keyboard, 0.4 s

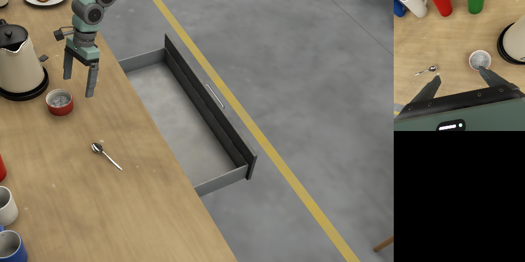R -300 1102 1058, -18 94 -31, -70 10 71, 110. Base. Camera 2147, 6 78 63, 100 -7 0

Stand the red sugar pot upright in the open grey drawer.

> a50 r5 w43 q2 j6
